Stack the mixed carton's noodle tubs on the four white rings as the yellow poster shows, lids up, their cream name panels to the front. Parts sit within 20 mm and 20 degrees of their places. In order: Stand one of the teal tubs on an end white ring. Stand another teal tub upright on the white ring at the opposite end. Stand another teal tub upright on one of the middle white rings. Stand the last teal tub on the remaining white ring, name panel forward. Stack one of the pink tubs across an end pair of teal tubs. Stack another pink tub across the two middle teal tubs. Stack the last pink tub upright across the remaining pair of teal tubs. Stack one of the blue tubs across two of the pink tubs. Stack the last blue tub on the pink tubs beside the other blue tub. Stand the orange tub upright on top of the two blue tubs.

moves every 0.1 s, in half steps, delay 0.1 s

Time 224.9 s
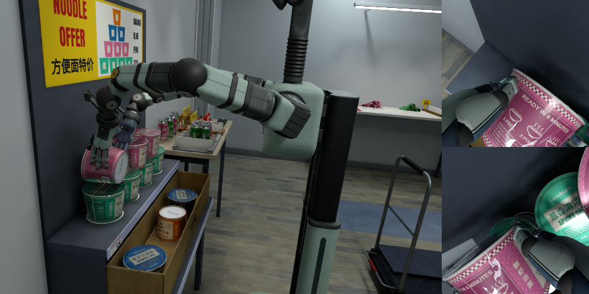C517 R416578519483516403486597519027t550578570i528615587m505621594r482611593e495523584 L417575503499551586533419548029t550421570i528385587m505376591r482387591e488512444

R531480482510510535500 L526492497517512534500
R530484484510510535500 L523494499517512534500
R529488486510508535500i501497502 L523500501519514535500m500498498e529546440
R527494485508508534500 L520504502519514535500
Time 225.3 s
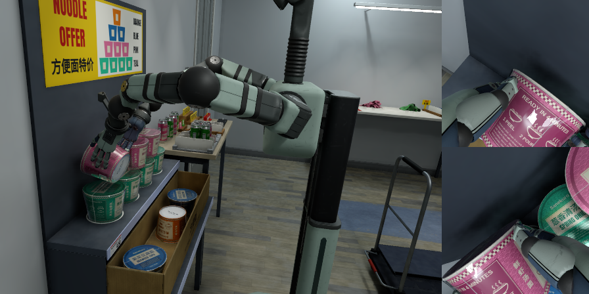C517 R421575517471521406466589530027t550578570i528615587m505621594r482611593e498512588 L421574501495542591555425538029t550421570i527385587m505376591r482388591e495517429

R528498484510508535500m498492505 L519506500518514537500
R529502482510508535500 L521508500518514537500m500500499
R527504481510508535500 L521512500517512534500
R527510481508508534500 L518514501517512534500
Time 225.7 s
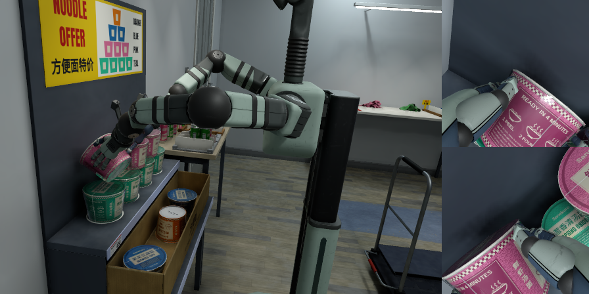C517 R426576515459522411448574542026t550578570i528615587m505620594r482611593e500506586 L424576499494530595575438525029t550421570i527385587m505375590r481387591e502526418

R526512483508508534500m498493506 L516514503519514535500r502505504
R524516484510508535500 L514518502519514535500
R522518482510508535500e488524450 L512520502517514534500
R522522482510508535500e487534448 L512522502517514534500
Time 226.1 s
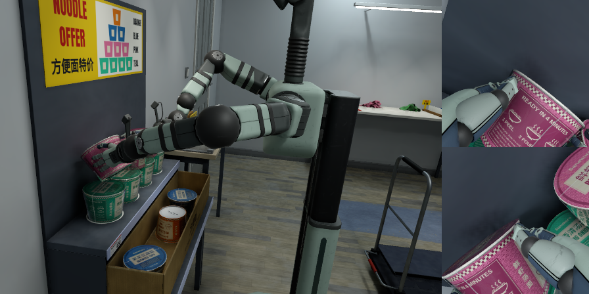C517 R430579513448519417436555553027t550578570i528615586m504621594r482611593e499508579 L427580497495519598589456514028t550421570i527385587m505376592r481387591e506534413

R520524483510508535500e486544450 L512524502519514535500m499498498
R520526483510508535500 L510526503518516537500r503506504
R517526484510508535500 L507526504516516536500i500502501
R515526486510508535500 L505526504517514534500m501499499
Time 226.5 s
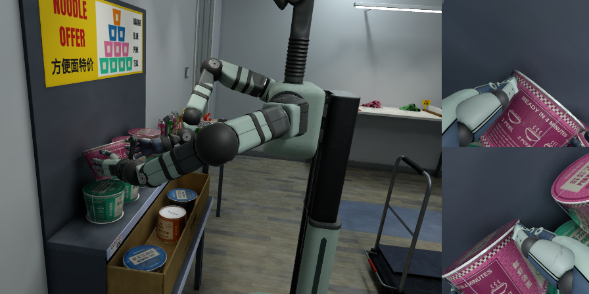C517 R432584511437513423429532563027t550578570i528615587m504620594r482611592e496516570 L428586495499508600598479502029t550421570i527385588m504375591r481387590e505544414

R513526485510508535500 L505526506517514534500
R512524487510506530500i500497503m499493505 L505522506513514531500
R510518488508502523500 L506516506512510522500i500503503r502507505
R509510492504500514500 L508508509508508515500
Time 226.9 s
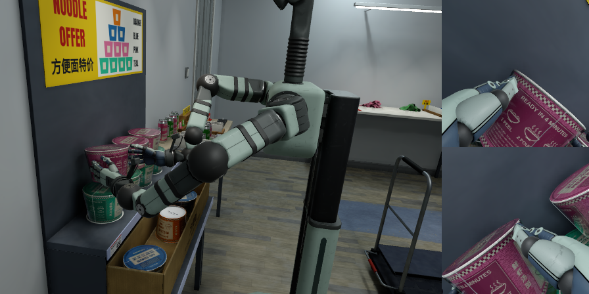C517 R434590509430504429430509570026t550578570i528615587m504620595r482612592e494531564 L428592494506500600600503494029t550421570i527385587m505375590r481387590e502556421

L508500509
R506498495499498502500m499492506
hold
hold
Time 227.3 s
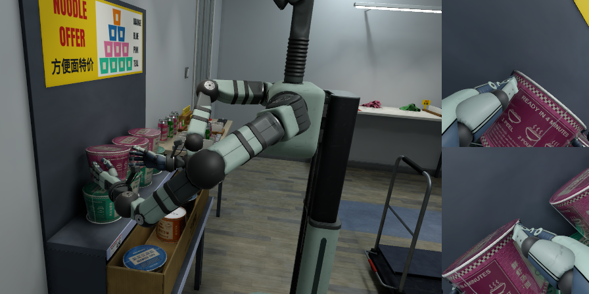C517 R435591509428502431431503572026t550578570i528615587m504620594r482612592e494534562 L428593494508498600599509492029t550421570i527386588m505374590r481388590e501560423

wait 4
Li500502502
Lr503506505
Rm500492506
Ri500498502
Lr502507505
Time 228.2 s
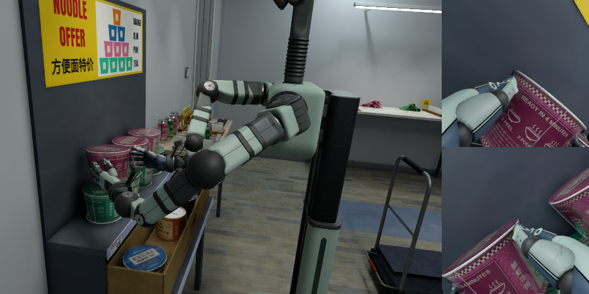C517 R435591509428502431431503572026t550578570i528615587m504620595r482612592e494535562 L428594494508497600599509492029t550421570i527385588m505374590r481387590e501560423

hold
hold
Rm499492506
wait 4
Li499502501
hold
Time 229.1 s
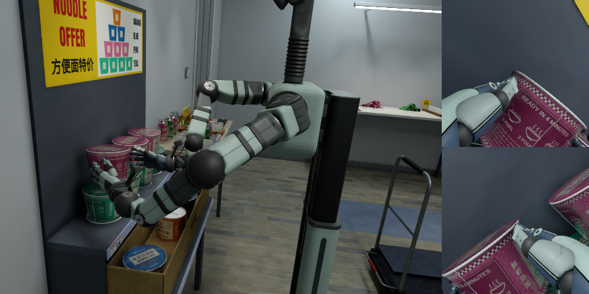C517 R435591509428502431431503572026t550578570i528615587m504620595r482612592e494535562 L428594494508497600599509492029t550421570i527386588m505374590r481388591e501560423

R503502497 L507500511
R506514495 L510512509i500502502
R506526495i500498501 L510524509
R506534495 L510530509
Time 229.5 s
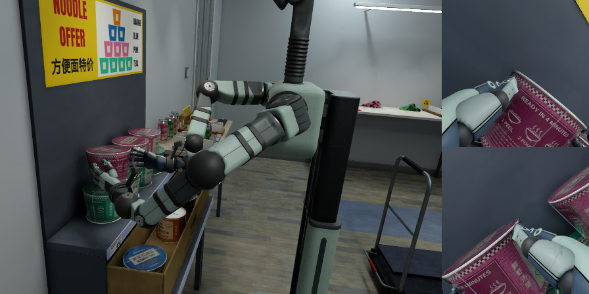C517 R435593509428502431431503572026t550578570i528615587m504620595r482613592e495536561 L428595494508498600599509492029t550421570i526386587m505374590r481388591e501561424

R506532495 L510530509
R506522495 L508520509
R505514497m499493505r500502497 L506510508i500501501r502505504
R506506502t502499501i500501499m499498501r499504496 L503502503t503502501i500499500m500500499r501500500
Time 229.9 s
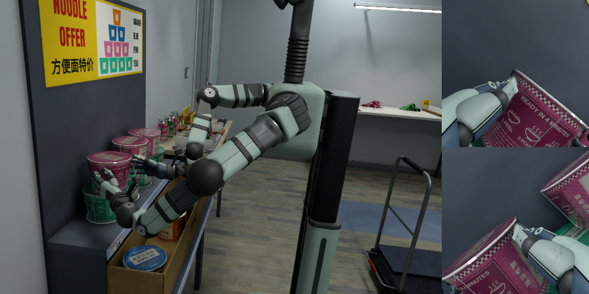C517 R435599509428502431431503572026t550578570i528614587m505620595r482613592e495540558 L429602494508497600599509492029t550421570i527386587m505374590r482389591e501567428

R508502509t507496502i500504497m499505496r499506494 L501500498t505503502i501497497m500499498r499494495
R510498516t507496502i500505496m500508493r499507493 L499496491t505503502i501497497r499492493
R511494520499498502500t505497502m500507493 L496494486t505503502i501498497r499492493
R509494517t503498501 L496494486t503502501r499496496
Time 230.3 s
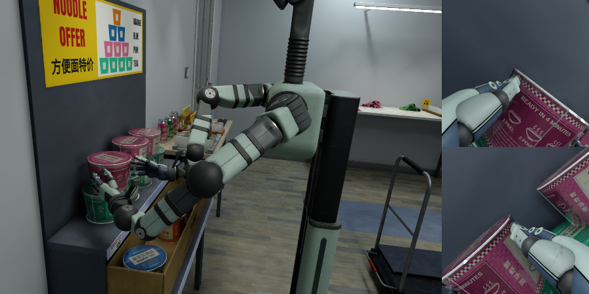C517 R436601510429502430430503571030t554576571i528616585m504622593r482615589e495540559 L428603493510497599599509491031t554423571i528384586m505376591r482386589e501569429

R507498511 L499496491
L501496496
R503498503
hold
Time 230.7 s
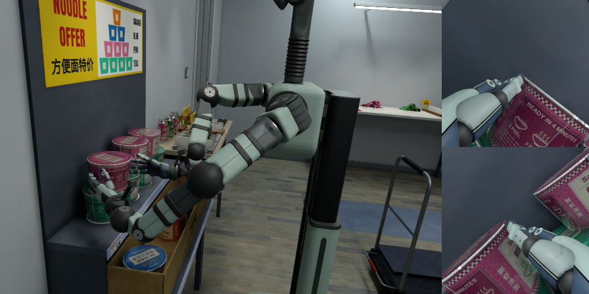C517 R437600512429501429430503571035t558574573i528619584m505624591r481619585e495539560 L427602491510497599599510490034t557426573i528382583m505376591r481380584e501569429

hold
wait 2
L505496504
hold
hold
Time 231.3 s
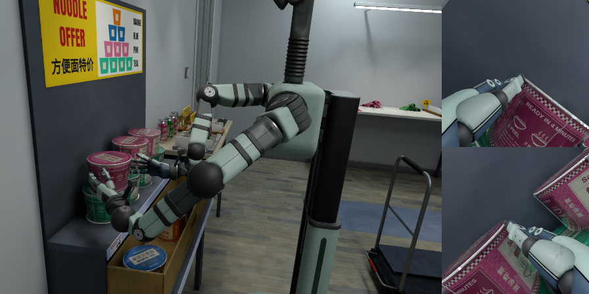C517 R437600512429501429429503571035t558574573i528619584m505624591r481619585e495539560 L427602491510497599599509490034t557426573i528382583m505376591r481380584e501569429

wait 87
R502488507500496494500 L504488501501494496500
R500474513500492485500 L504480499501488490500
R497460522502490480500 L509470499501482484500
R494454527501486475500 L515464500501476477500
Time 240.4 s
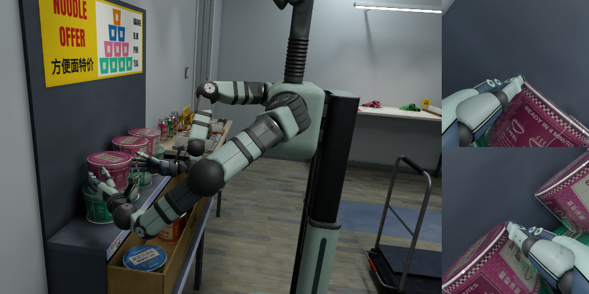C517 R437598513431505427428507569035t558574573i528619584m505624591r481619585e495534561 L427600491506496600600506495034t557426573i528382583m505376591r481380584e502565426

R490454526502484473500e520394504 L516462503501474475500
R487458521504486472500e522410509 L517466505500474473500
R482466518504486472500e519430519 L515474511500474473500
R479472514504484472500e516448530 L514476515499474475500
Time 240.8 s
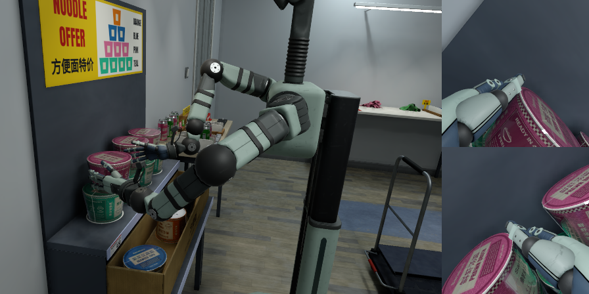C517 R435589518441518421424520562035t558574573i528619584m505624591r481619585e498513564 L429593490486496599598487514034t557426573i528382583m505376591r481380584e507554415

R480474511504482474500e511462539 L514478517499474475500
R478476510504484474500e510470535 L511478518499474475500
R478478510504484472500 L509478517499476475500
R477480508504484472500 L510478516500476473500
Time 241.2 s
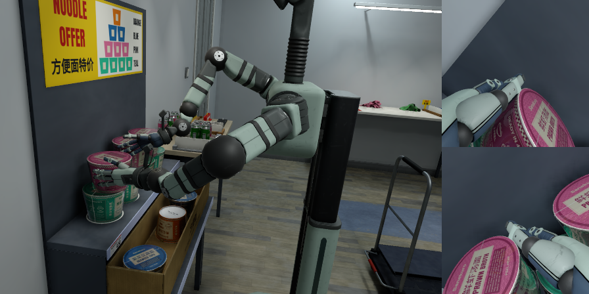C517 R431584520456531416423535553035t558574573i528619584m505624591r481619585e501503571 L431589493466501594589469532034t557426573i528382583m505376591r481380584e510548411

R477482506506484475500 L508478515498474472500
R478484504506484475500 L505478516497474474500
R476484503506482473500 L503478518497474474500e477476514
R474486503506482473500 L503480518498474472500e468474524
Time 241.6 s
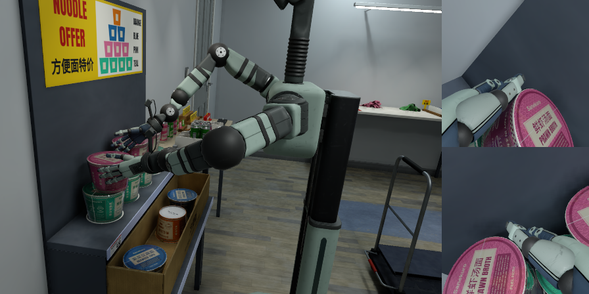C517 R426581521471540413425547547035t558574573i528619584m505624591r481619585e502500574 L431585495452508587576454546034t557426573i528382583m505376591r481380584e508543411

R477492501506482475500 L502482515496474472500
R478496495508482475500 L499484516496474472500
R482504490508482473500 L492492519496474472500
R486510485506482475500 L489498524498474472500
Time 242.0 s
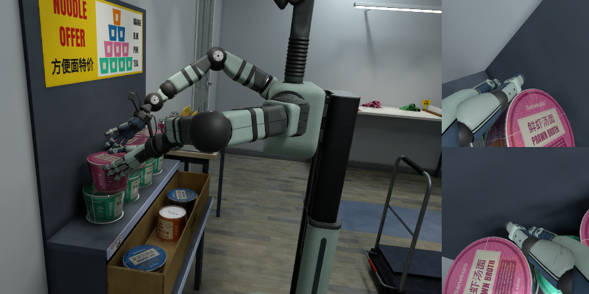C517 R420579521493548413430561539035t558574573i528619584m505624591r481619585e500505574 L431581499438522575552440560034t557426573i528382583m505376591r481380584e500536419

R488514484505484478500 L489500524497476474500
R493512483505486483500m500504495r500502497 L489502524496480478500i500503503m500496495r500501501
R503506484504492489500i500497503m500501498r500499500 L492502520496486486500i499506506m500499498r501504504
R511500485502496494500i499494505m500498502r500496504 L495500517498492493500i499508508m500502502r501507507
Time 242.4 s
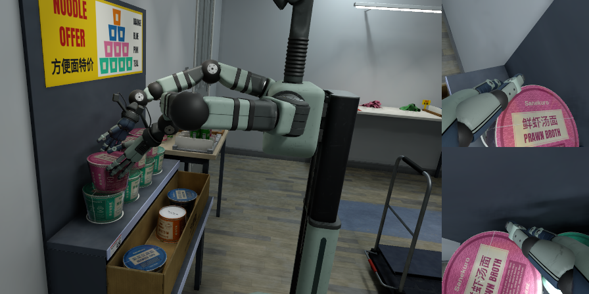C517 R417582517512551415437570533035t558574573i528619584m505624591r481620585e496518570 L428581504432535564531434568034t557426573i528382584m505376591r481380584e489529434

R512498489i499492507m500495504r501494505 L498498514i498511509m500505504r501510508
R511498491i498489508m500495504r501495504 L498498512i498515510m500505504r502514510
Ri500501500m500506493r501495503 Li500500499m500505503r502515509
R509498492i500499501m501506493r499507493 Li500499500m500493493r500498499
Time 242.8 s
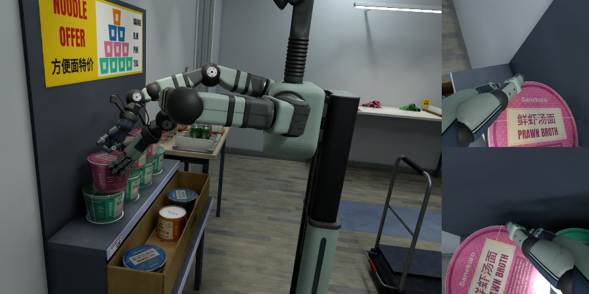C517 R418582515514552416439572534031t558574573i527613589m504621594r482612592e495519568 L426582506430538561526434570028t557426573i527389591m505381596r482391593e486528440

Rt499501500i500498502m501505495r499507493 L501496511t499499500i500499500m500493493r500496498
R508496494t497502499i499494504m500501498r499504496 L500494508t498499499i500502502m500495495r500498499
R507488498t496503499m500499500r500501499 L501488504r500503502
R507480498 L503480505t499499500
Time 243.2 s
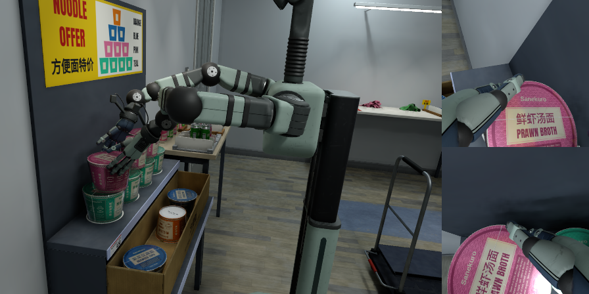C517 R418582514514552416439572534032t557574572i527614588m505625591r482615589e496518568 L426582507431538561525434570030t557425573i527387589m505378594r482388592e486528441

R507476496t496502499i500495504m500501499 L505474506t496497499r501504503
R507476496t497502499i500495505m500502498 L504474507r501504503
R507484496t497502499 L502484507t499500500
Rt498501499i500494505 L500492506t499500500
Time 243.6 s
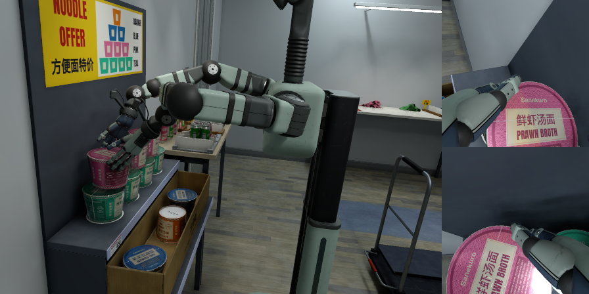C517 R418578514514552416439572534028t552577571i527614588m505623592r482614590e496516568 L426578506431538561525434570026t553423571i527388590m505379595r482390593e486525440

Lt499500500
R507498496 Lt498499499
Lt498499499
hold
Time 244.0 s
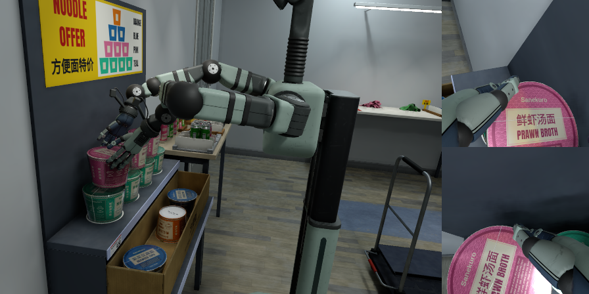C517 R418577514514552416439572534027t550578570i528614588m505624592r482614590e496516568 L426577506431538561525434571026t551422571i527388590m505379595r482390593e486525441

Lt499499499
hold
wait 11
R509496499498504499500 L502496507501508502500
R510494501498512499500 L500494506501516502500
